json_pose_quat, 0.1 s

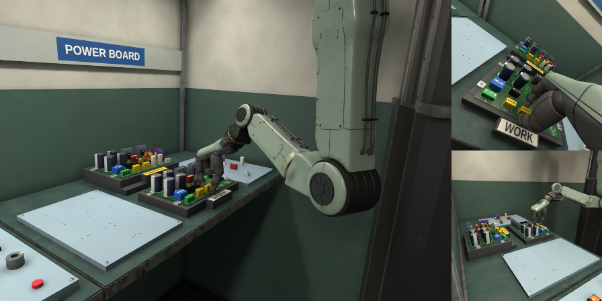R 385 -226 39, 4 -1 -100, 93 -38 4, 5, tips 20 40 148, 22 74 150, 8 54 77, -13 51 68. Camera 93 596 370, 27 -93 -24, -96 -29 4
{"arm": {"position": [0.385, -0.226, 0.039], "rotation": [0.015, 0.829, 0.559, 0.011], "gripper": 0.005, "thumb": [0.020, 0.040, 0.148], "index": [0.022, 0.074, 0.150], "middle": [0.008, 0.054, 0.077], "ring": [-0.013, 0.051, 0.068]}}

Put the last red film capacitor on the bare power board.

{"arm": {"position": [0.385, -0.226, 0.052], "gripper": 0.006, "thumb": [0.019, 0.039, 0.148], "index": [0.021, 0.074, 0.150], "middle": [0.008, 0.053, 0.083], "ring": [-0.013, 0.048, 0.077]}}
